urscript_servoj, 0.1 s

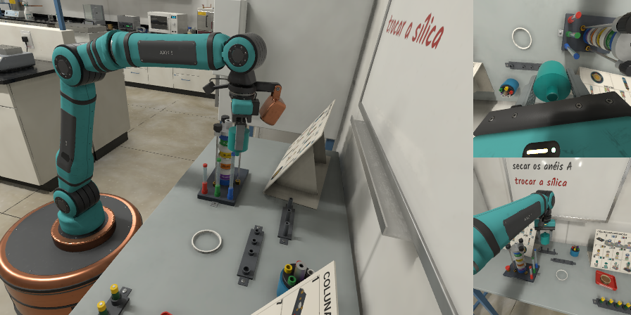R joints 13 12 72 0 95 -26, 758 -156 264, 0 0 -100, -22 97 0, 56. Camera 855 -831 588, -12 87 -49, 98 18 7
servoj([0.2205, 0.2125, 1.2574, -0.0004, 1.6661, -0.4461])
rq_move(126)

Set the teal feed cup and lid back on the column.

servoj([0.1540, 0.1747, 1.2421, -0.0007, 1.7207, -0.2848])
rq_move(138)
